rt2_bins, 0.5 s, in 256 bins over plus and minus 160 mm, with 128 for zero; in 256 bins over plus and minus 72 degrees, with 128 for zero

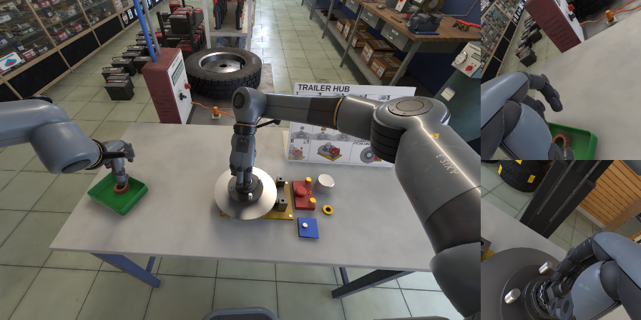R 493 -33 985, -1 0 -100, -97 22 1, 18, tips 15 32 123, 25 65 124, 6 67 124, -14 43 56. L 490 305 1037, 1 0 -100, -97 -26 -1, 29, tips 18 -16 108, 27 -78 109, 6 -44 75, -13 -40 66. Head -2 49. Camera 129 -1 1480, 66 -3 -75, -4 -100 0

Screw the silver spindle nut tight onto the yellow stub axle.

0 126 128 128 128 128 33 247 127 123 130 128 129 129 128 130 129 128 128 128 128 128 128 128 128 128 178 128 128 128 128 128 128 128 128 128 128 128 128 128 128
